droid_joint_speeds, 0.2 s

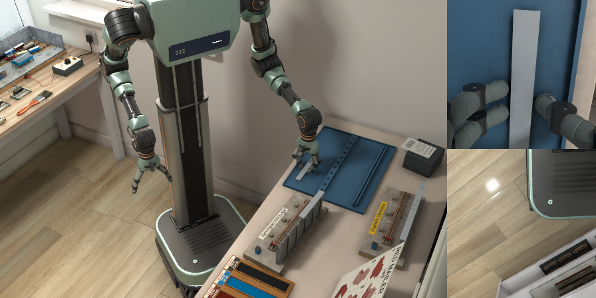R joints -49 1 107 0 -58 -90, 98 -241 769, 0 0 -100, -1 100 0, 126, tips 0 -75 146, 12 74 147, -12 74 147. L joints -11 13 91 13 -80 31, 346 318 802, 1 1 -100, -86 -51 -1, 23, tips 0 21 145, 12 -19 147, -12 -19 146. Torso joints 881. Base. Camera 1540 -603 2139, -70 33 -64, 46 89 -4

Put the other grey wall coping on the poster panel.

[0.00, 0.00, 0.00, 0.00, 0.00, 0.00, 0.00, 0.000, 0.000, 0.000, 0.000, 0.000, 0.000, 0.000, 0.000, 0.000, 0.00, 0.00, 0.00, 0.00, 0.00, 0.00, 0.97, 0.000, 0.000, 0.000, 0.000, 0.008, 0.000, 0.000, 0.007, 0.000, 0.000, 0.000, 0.000, 0.00]
